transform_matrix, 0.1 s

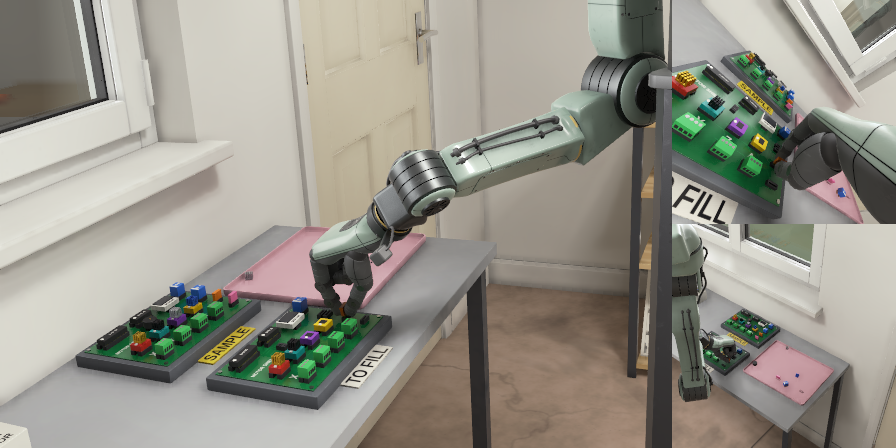R 312 307 46, 19 -15 -97, 94 31 14, 0, tips 19 50 147, 26 67 150, 8 54 76, -13 51 68. Camera -623 1045 576, 75 -58 -32, -64 -77 -9
matrix: -0.281 0.940 0.191 0.312 0.938 0.311 -0.151 0.307 -0.202 0.136 -0.970 0.046; gripper: 0.000; thumb: 0.019 0.050 0.147; index: 0.026 0.067 0.150; middle: 0.008 0.054 0.076; ring: -0.013 0.051 0.068

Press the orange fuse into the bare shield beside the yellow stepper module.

matrix: -0.284 0.940 0.187 0.312 0.937 0.313 -0.156 0.306 -0.205 0.131 -0.970 0.037; thumb: 0.023 0.068 0.140; index: 0.026 0.046 0.141; ring: -0.013 0.052 0.067
